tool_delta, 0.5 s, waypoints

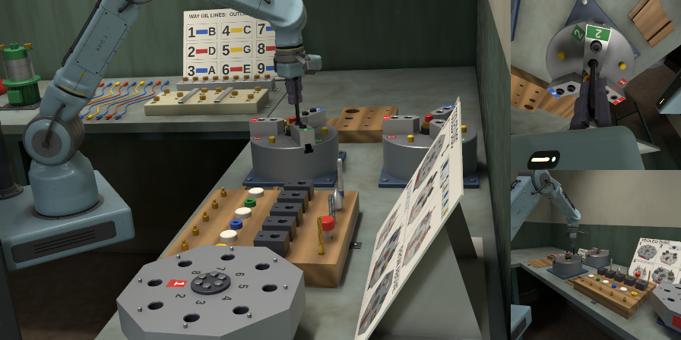R 49 433 1629, 1 100 -1, -79 0 -62, 7. Base. Camera 622, -3 35 94, 100 9 0

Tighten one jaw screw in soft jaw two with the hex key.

R501499502500499502493 B500500500
